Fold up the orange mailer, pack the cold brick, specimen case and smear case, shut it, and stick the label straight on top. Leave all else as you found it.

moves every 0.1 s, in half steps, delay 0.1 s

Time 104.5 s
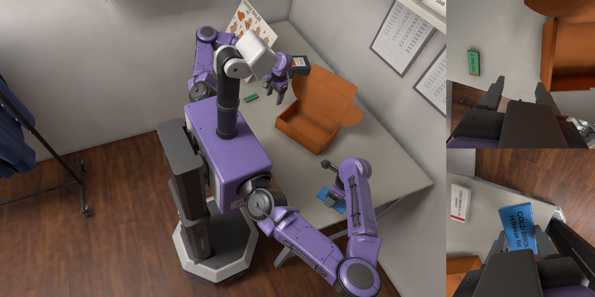C555 R605741359500600500433500426054e581680279 L562744495500600499553499415064e484679516

L390524632492498519500
L398544623492500519500
L424584590495500513500
L453618556496500509503
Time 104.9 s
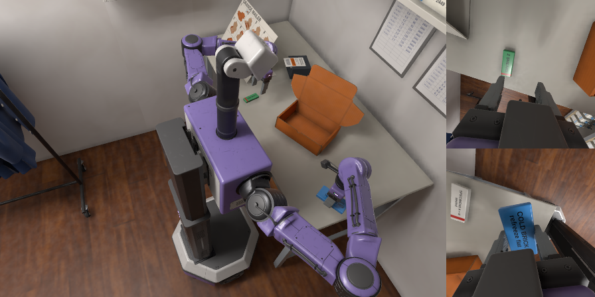C555 R605741359500600500433500426054e581680279 L545749516491599493554499416064e468689516

L477604525
L492564510
hold
hold
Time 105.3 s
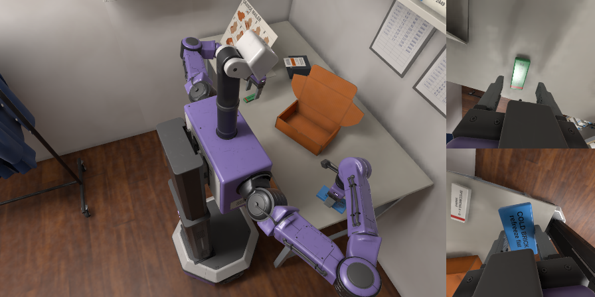C555 R605741359500600500433500426054e582680279 L541763521488599492554500416067e466692516

hold
hold
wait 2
L498514504
L496530509500502500500
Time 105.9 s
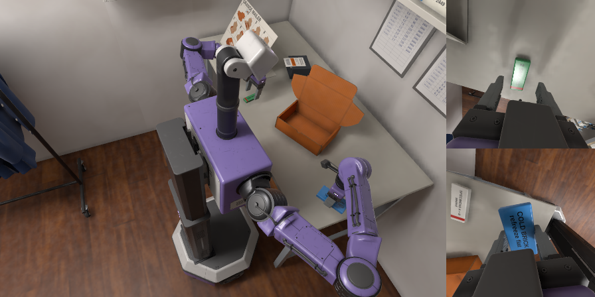C555 R605741359500600500433500426054e582680279 L541764521488599492554500416067e466692516

L496544509
L498546506
L499534502
hold
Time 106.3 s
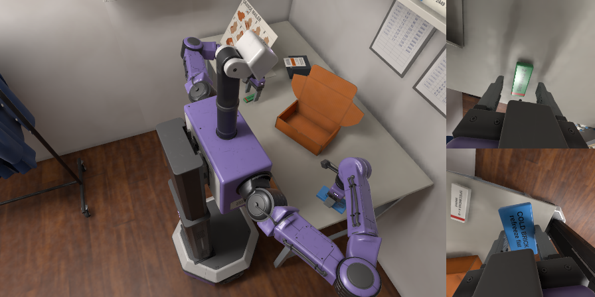C555 R605741359500600500433500426054e582680279 L541769522488599492553500415067e467692516

hold
hold
hold
L500500500500500500460
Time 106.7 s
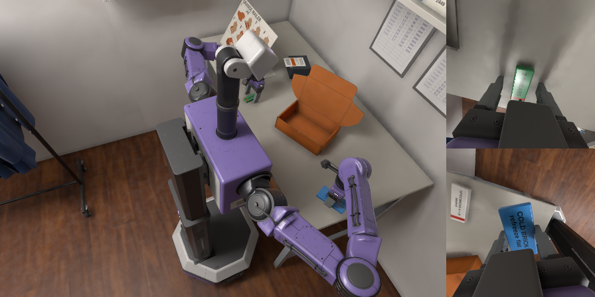C555 R605741359500600500433500426054e582680279 L541771522488599492553500415067e468692516

L500500500500500500460
L500500500500500500471
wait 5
L500486500
L500462500
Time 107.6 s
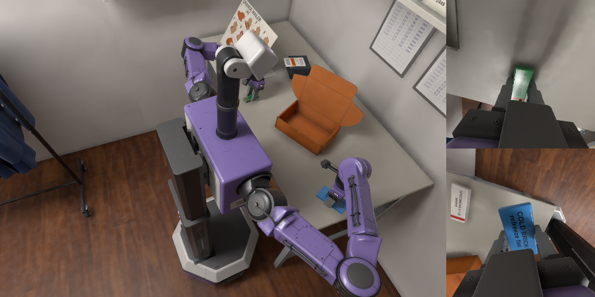C555 R605741359500600500433500426054e582680279 L541771522488599493553500415032e468692516

L500432500
L498404499
L498408499
L500436500
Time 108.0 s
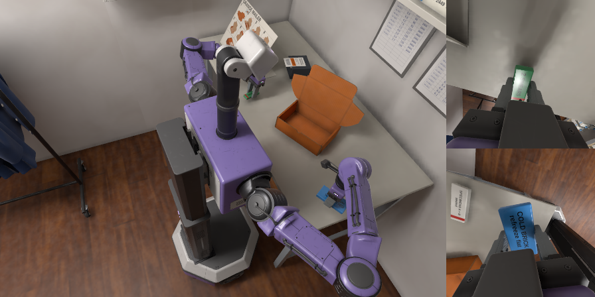C555 R605741359500600500433500426054e582680279 L541763522489599493553500415032e465692515

L500470500
hold
L500498500
hold
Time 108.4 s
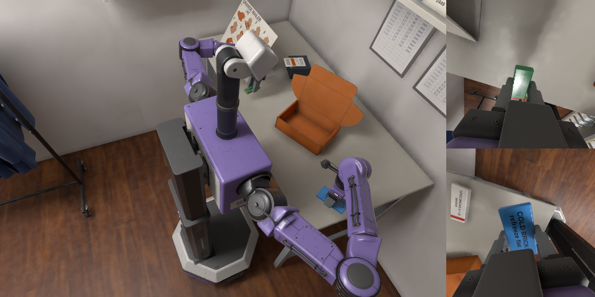C555 R605741359500600500433500426054e582680279 L541755522488599492553500415032e465692515

hold
hold
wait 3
R506500550500476500500
R512502602500450500500
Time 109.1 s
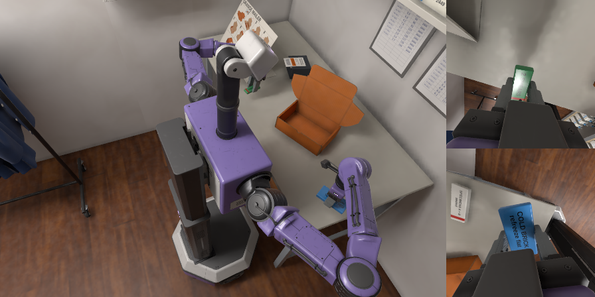C555 R605741359500600500433500426054e582679280 L541755522488599492553500415032e465692515

R518504652500428500500e594424646 L500500500
R518506672500420500500e589448662
R516506677502418501500e577474665
R514506672504418500500e563494664
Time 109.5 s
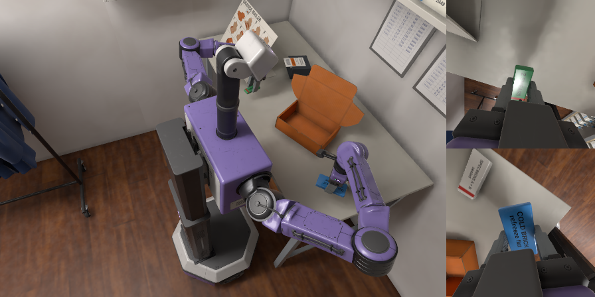C555 R608742378500600499459499409054e593669297 L541755522488599493553500415032e465692515

R514506672504418500500e550508663
R516506673504418500500e538522660
R516506673503418499500e525532661
R516506673502418501500e511544662
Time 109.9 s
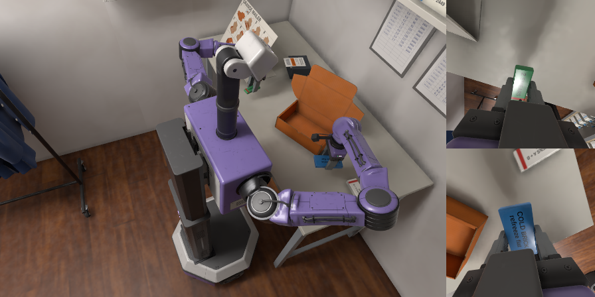C555 R611743408500600499508499400054e604670330 L541755522488599493553500415032e465692515

R516506673503418499500e496550663
R517510671503420499500e481558663
R516528662503424499500e466566657
R513554643503432499500e457578647
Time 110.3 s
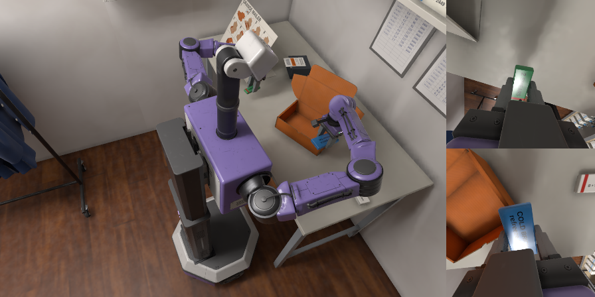C555 R614744436500600499551499414054e602679357 L541755522488599493553500415032e464692515

R508596603503450499500e462586610
R504628558e474586565
R502632522e486574533
R502614505503496499500e491562516
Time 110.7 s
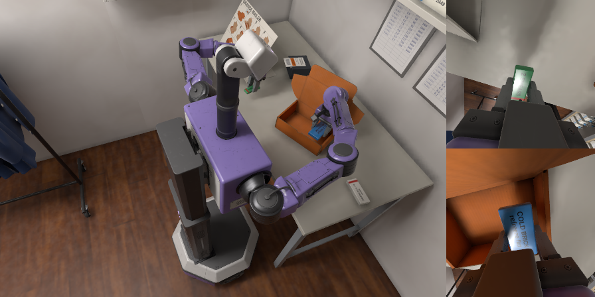C555 R615759452499600499571500430054e597692371 L541755522488599492553500415032e464692515

R502574501
R500538500501498498515
hold
hold
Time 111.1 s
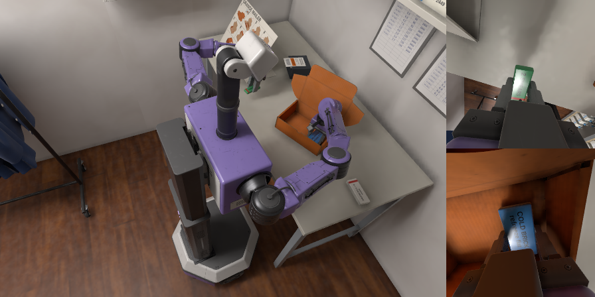C555 R615771452500600500572500431069e596697373 L541755522488599492553500415032e465692515

R501500498
R501494498
R501462498
R501424498
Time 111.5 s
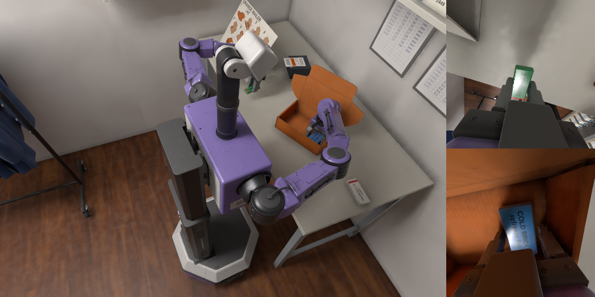C555 R615771452500600500572500431069e596696372 L541755522488599492553500415032e465692515

R500388500e506446490
R500374500
R498386499
R503412493500498500500
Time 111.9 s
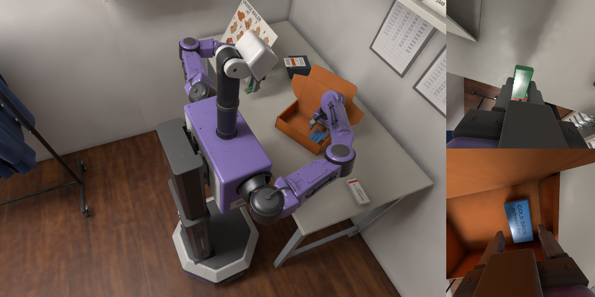C555 R615757452501600500572500431069e597689371 L541755522488599492553500415032e465692515

R523448455504482500500e527474440
R545476410509462499503e549490390
R561494372514446497500e562508344
R569500353516440498504e553518329
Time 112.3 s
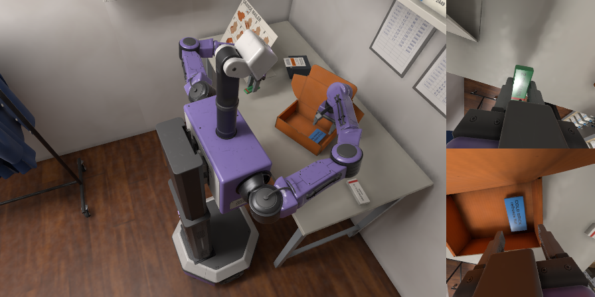C555 R619745445501600503580501440072e603684357 L541755522488599492553500415032e464692515

R568504350517438496500e537530329
R569504353517438496500e519534333
R567504352517438496500e504538342
R569504351517438496503e490540349
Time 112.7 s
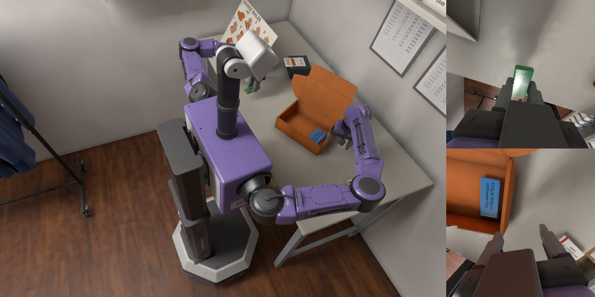C555 R629745424501599512594503466075e607687336 L541755522488599492553500415032e465692515

R568504350515438495500e478536364 Le497500501
R568508350515438495500e472532378
R565520358514440497500e467532396
R560540369514444497500e466534413
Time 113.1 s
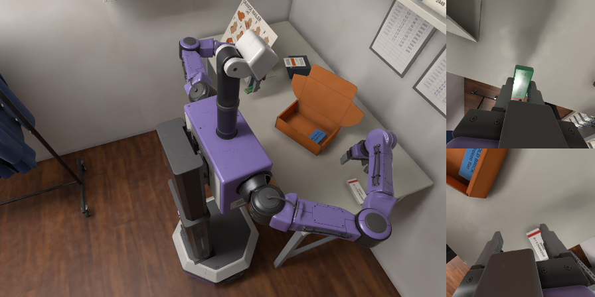C555 R640746400498598521600502500078e605693313 L541755522488599492553500415032e465692515

R544580403510458497500e475542444
R526614442e483548472
R511600474503490499500
R503560493
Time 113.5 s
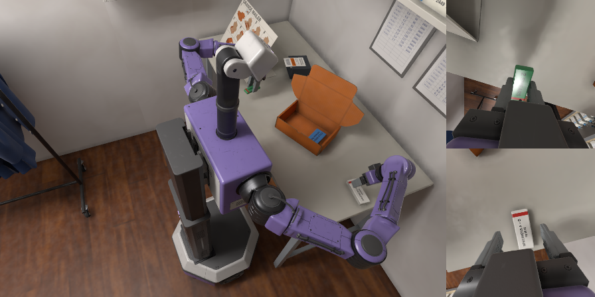C555 R648756383493596526597500526078e601699302 L541755521488599492553500415032e464692515

hold
hold
hold
hold
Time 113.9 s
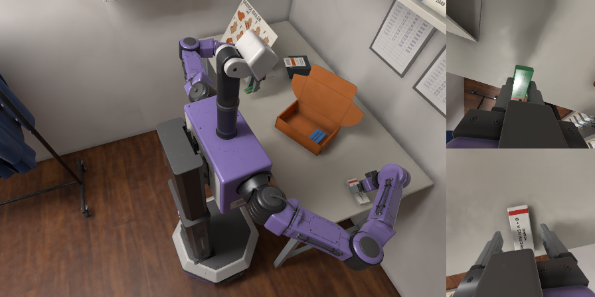C555 R648763382493596527596500527078e600702302 L541755522488599492553500415032e465692515

R498516499
R496530498
R497542497
R499542497
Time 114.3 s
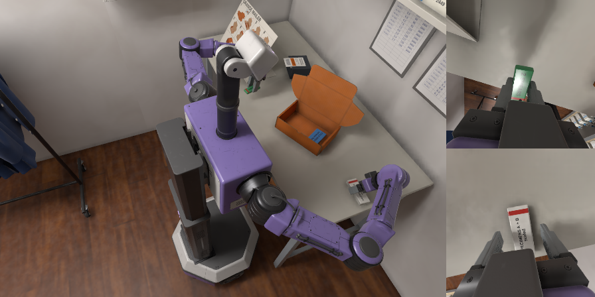C555 R648766382493596527596500527078e600703302 L541755522488599492553500415032e465692515

R501532498500502500500
R498518499
hold
hold
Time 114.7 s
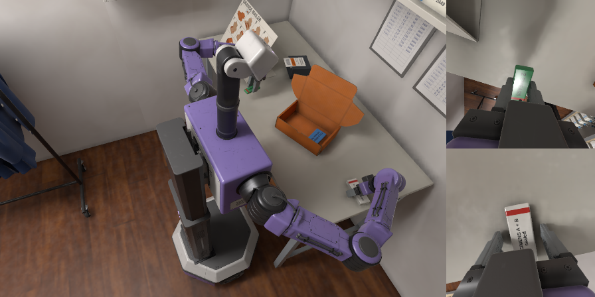C555 R648771382493596527597500526078e600704302 L541755522488599492553500415032e465692515

hold
R500500500500500500460
R500500500500500500460
R500498500500500500470
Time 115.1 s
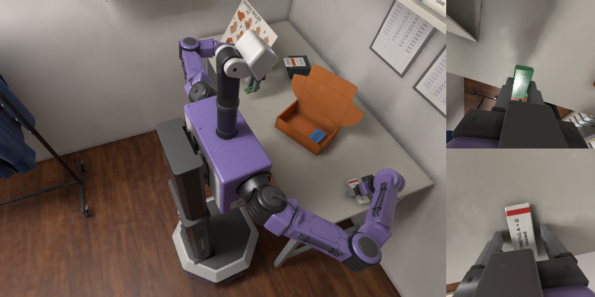C555 R647771382493596527597500526051e600704302 L541755522488599492553500415032e465692515

hold
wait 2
R500496500
R500478500
R500452500
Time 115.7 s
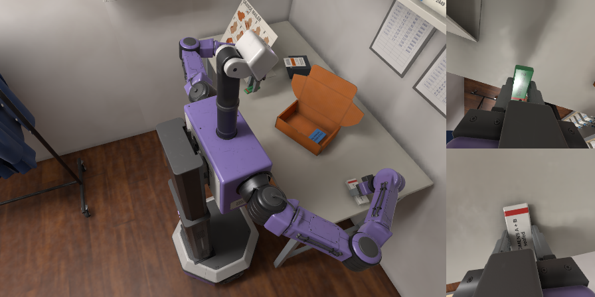C555 R647771382493596527597500526044e600704302 L541755522488599492553500415032e465692515

R500420500e500478494
R500402500
R500420500
R500452500
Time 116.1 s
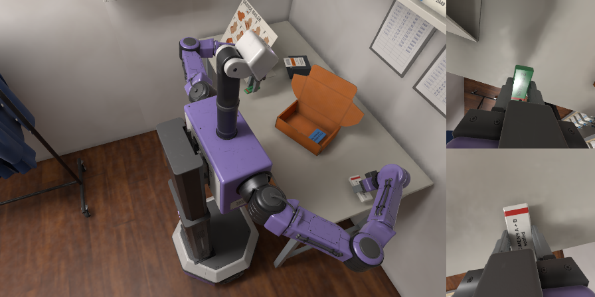C555 R648761382493596527597500526044e600701301 L541755522488599492553500415032e465692515

hold
hold
hold
hold
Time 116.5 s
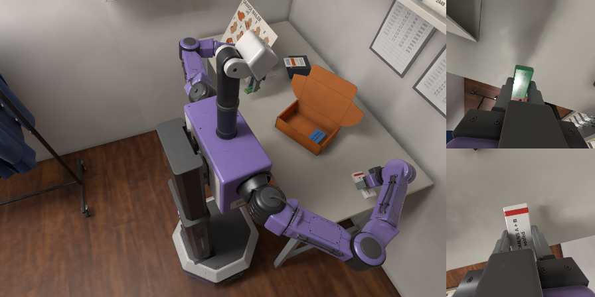C555 R648755382493596527597500526044e600699301 L541755522488599492553500415032e465692515

R485458522500506500500
R469424550500514500500
R445420592500528500500e518466535
R424450627498538499500e525474556
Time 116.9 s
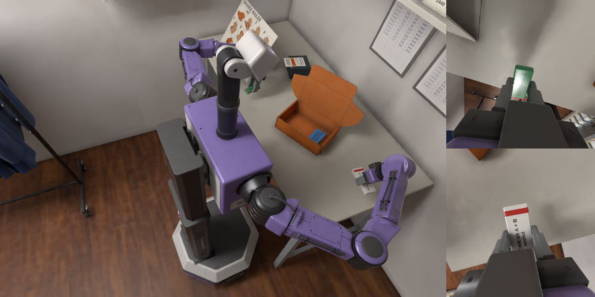C555 R645748386494596527598500522044e600697301 L541755521488599493553500415032e465692515

R409482649500546500500e529484577
R405496658500548500500e529482592
R405500658502550501500e527480604
R403500657502550501500e523478624
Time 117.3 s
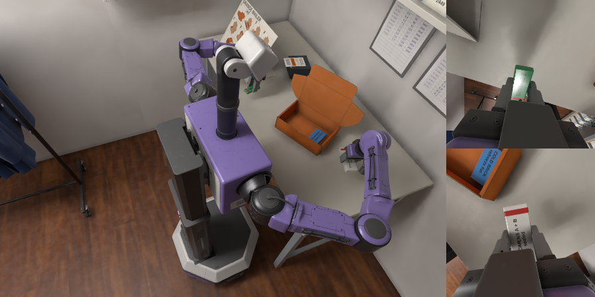C555 R632744409501596527600500497044e605693312 L541755522488599492553500415032e464692515

R403500657502550501500e514472635
R403500657501550498500e503472650
R403500657501550498500e490470658
R403498657501550498500e473470666
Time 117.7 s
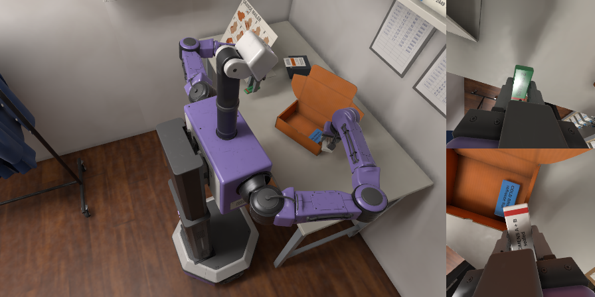C555 R616744434508596525595500470044e607689333 L541755522488599492553500415032e465692515

R403498657503550499500e455470668
R404502655503550499500e437480669
R408516652503548499500e420496668
R415540640502544501500e409514653
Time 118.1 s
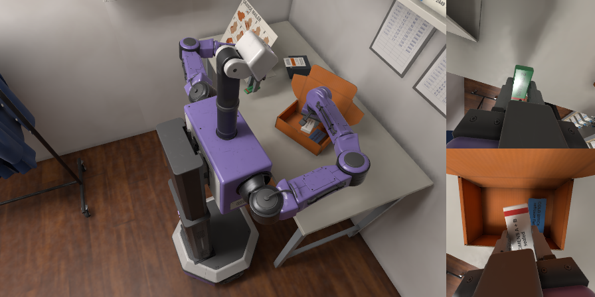C555 R601745459515596522583499445044e602684360 L541755522488599492553500415032e465692515

R437588602502532501500e425544614
R462628560503520499500e448566574
R486634524e474568532
R498612506e486560518
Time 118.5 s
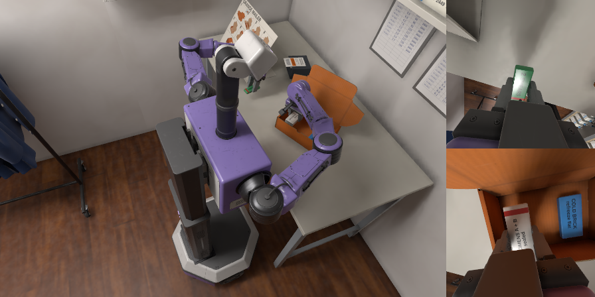C555 R591758475519596519572499431044e589689381 L541755522488599492553500415032e464692515

R500568500
R501534498502500501515
hold
hold
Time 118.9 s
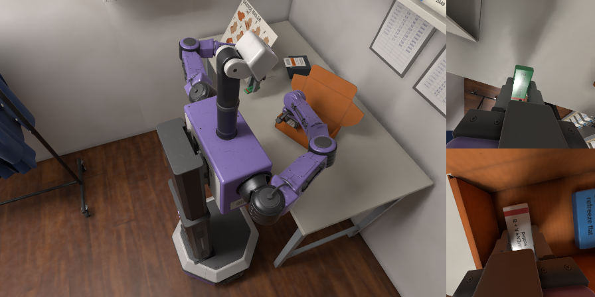C555 R591770475519596520572500430044e587697383 L541755522488599492553500415032e464692515

hold
hold
hold
R500494500 L502492496
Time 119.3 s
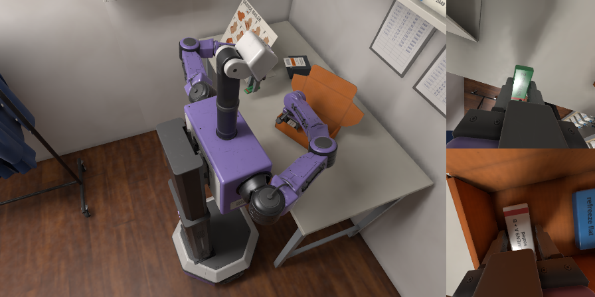C555 R591770475519596520572500430059e588697383 L541755522488599492553500415032e464692515

R500466500 L515460485500498500500
R500430500 L535428467500496500500
R500394500e507448494 L567426437500492500500
R501376498e506440491 L595450411500490500500e589438510
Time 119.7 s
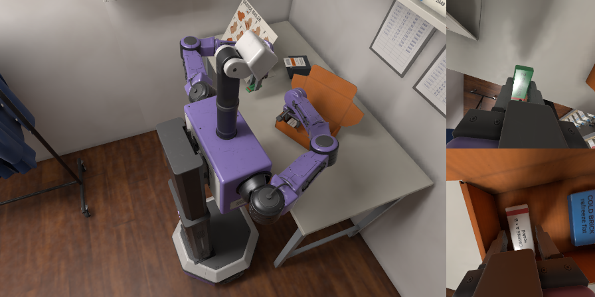C555 R591764476519596520572500430059e588695383 L544749519489599492555500416032e466691515

R501380498e501444492 L613480393500488500500e616434506
R507398492497500501500e503450488 L622496386500486500500e626440498
R536428459494498504500e526464463 L624500382498486499500e635446486
R568454418490496509496e550476430 L624500382499486497500e638452474
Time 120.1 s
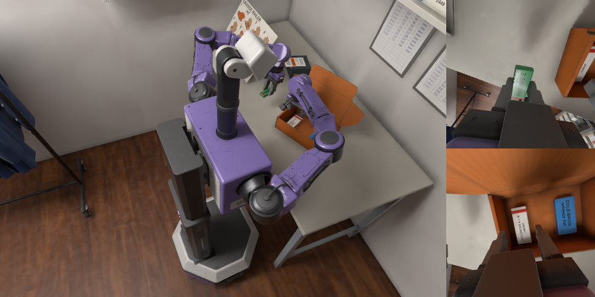C555 R591746475519596520572500430059e589685381 L561744503488599492560501420032e482680517

R598472382487496512500e565486404 L625500380499486497500e638460464
R611478366486496514497e564492392 L627500379499486497500e640468454
R615480361484496513500e555496393 L626500381499486497500e637476444
R614480363483496515500e546498398 L623504384499486497500e633486433
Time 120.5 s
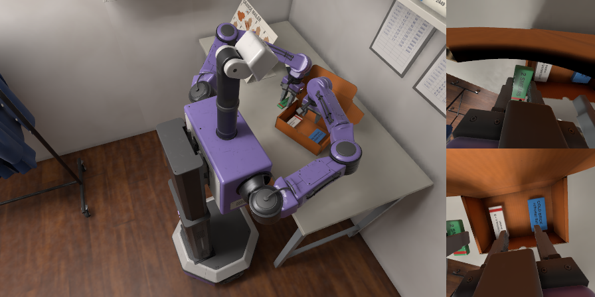C555 R606740458513598514573500432054e597682368 L581744484488599491566501425032e505673511

R612482364483496515500e535500404 L616524390499486497500e626502429
R612482364483496515496e527500412 L605550400499488497500e613522430
R614482363483496515500e520500420 L574594429e588546448
R609482370484496513500e515500431 L543626459e558564470
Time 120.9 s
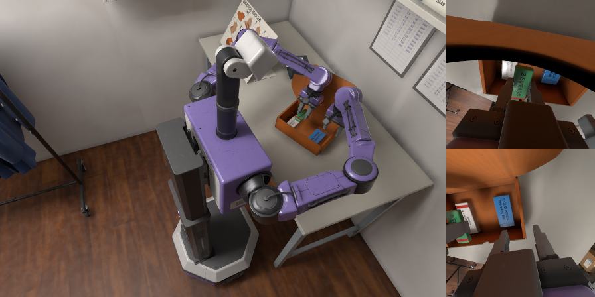C555 R624737436505600506575500434050e604682352 L599748467489599490571501430032e526672500

R580488405 L517630485e532566489
R543492446 L503612499
L499572502
R502500494497500501500 L498538504501498498515
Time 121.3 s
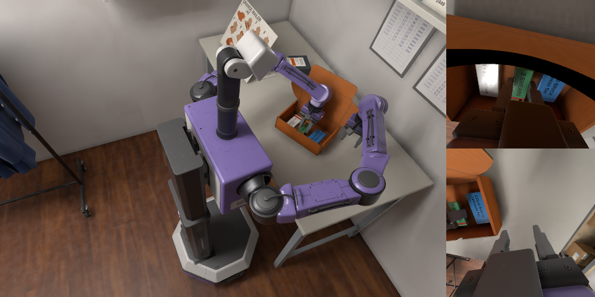C555 R636735422500600501576500435050e606682343 L603767464490599490572500430032e534682496

hold
hold
hold
L500494500
L500464500
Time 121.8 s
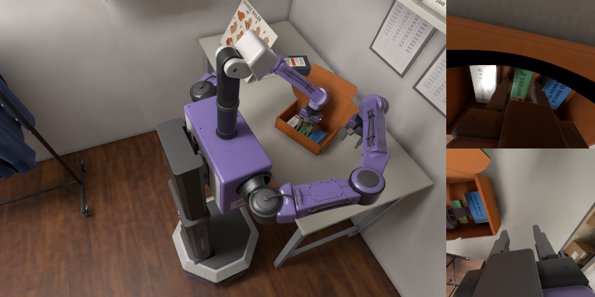C555 R636735421500600500576500435050e606682343 L602771464490599490572500431047e535684496

R494498493 L500426500e485464505
R473490461 L500390500e481448505
R445480423 L498374499e477442504
R422472390 L498378499e481444499
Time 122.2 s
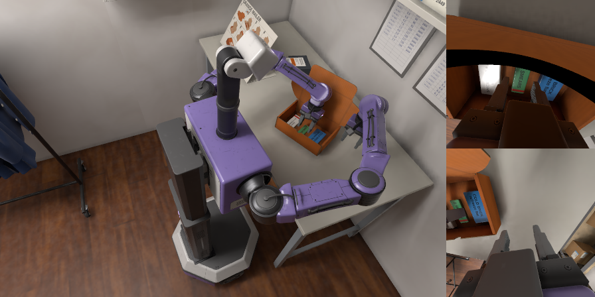C555 R634734419500600500576500435050e606681337 L603759464491599490572500431047e532677497

R415470381 L493392497e478450500
R436478409 L459406490e458450513
L420414485e432446528
L385418481e408446540
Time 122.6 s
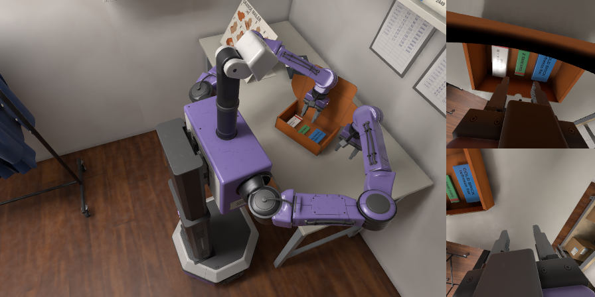C555 R624730403501600501576500435050e605678321 L601743463491599490572500431047e529671497

L378424481e402452540
L407446484
R499500497 L446470489
hold
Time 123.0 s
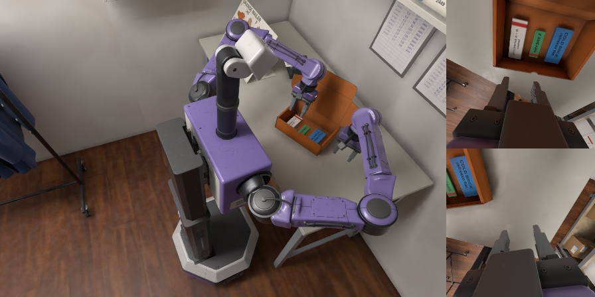C555 R622730402500600500576500435050e604678319 L584731461491599490572499431047e515663503

hold
hold
hold
B504500505
